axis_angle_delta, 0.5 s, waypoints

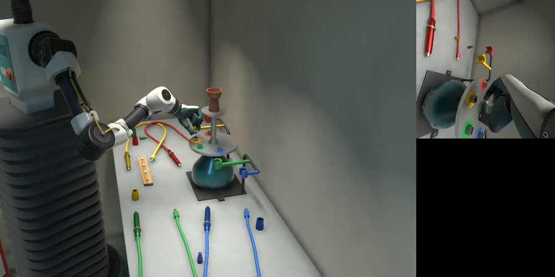R 417 -431 225, 25 -56 -79, 91 41 0, 2, tips 17 33 107, 19 54 109, 6 45 63, -10 43 56, -22 42 52. Base. Camera -594 -1489 922, 64 63 -44, 71 -71 1

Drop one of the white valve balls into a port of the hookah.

position: -0.1 0.2 0.0; gripper: 0.0; thumb: 0.0 0.2 -0.2; index: 0.1 -0.6 -0.3; middle: 0.0 0.0 0.2; ring: 0.0 0.0 0.0; little: 0.1 -0.1 0.0
base: 0.0 0.0 0.0
